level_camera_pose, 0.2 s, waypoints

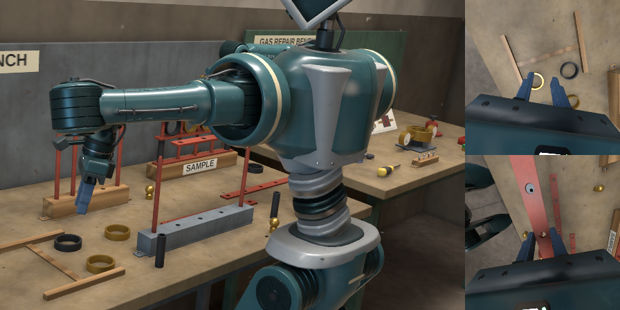R 31 431 1629, 0 100 -1, -73 1 68, 30. L -271 549 1311, -20 98 -6, -30 0 95, 34. Base. Camera 700, 3 29 96, 99 -12 0
R508608657500600499427501568030 L432637578480598494470500595034 B500500500

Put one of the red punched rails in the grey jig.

R506607652500600499427500568000
